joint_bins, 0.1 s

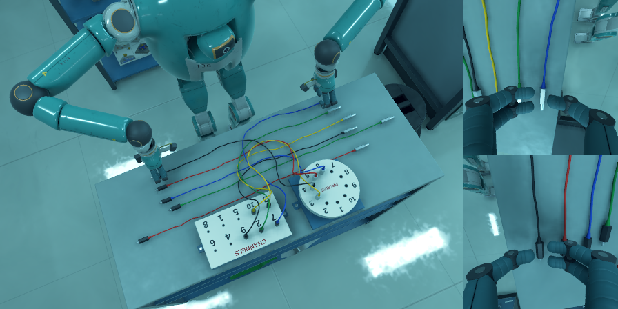R joints 66 86 -65 127 75 -75 60, 391 -311 33, 11 -5 -99, 99 1 11, 17, tips 0 -17 129, 12 17 131, -12 17 131. L joints 61 85 -59 133 73 -79 66, 365 297 35, 10 6 -99, -99 0 -11, 17, tips 0 17 129, 12 -17 130, -12 -17 130. Torso joints 457. Base. Camera 863 -158 1121, -37 8 -93, 37 93 -7

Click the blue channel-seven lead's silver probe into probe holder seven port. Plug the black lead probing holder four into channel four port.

125 128 126 128 123 133 129 34 128 128 128 128 128 128 128 128 128 123 128 126 129 119 133 131 34 128 128 128 128 128 128 128 128 128 128 128 128 128
